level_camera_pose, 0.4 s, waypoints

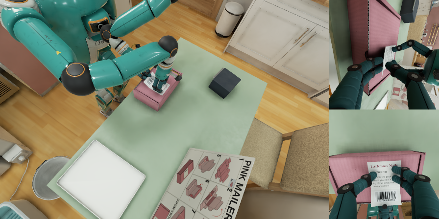R 52 627 428, 0 100 -1, -53 -1 -85, 33, tips 0 -25 145, 12 25 146, -12 25 146. L -19 614 474, 71 58 -41, 50 -82 -28, 5, tips 0 11 145, 12 -10 147, -12 -11 147. Base. Camera 717, 9 90 43, 99 -10 0
R513657357500600499447499415033t500500500i500500500m500500500 L495654369571558459550418472005t500500500i500500500m500500500 B500500500

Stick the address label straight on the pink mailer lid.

R513659357499600499447498415022t500506498i500496499m500496499 L496654368559572464562431462005t500502500i500498500m500499499
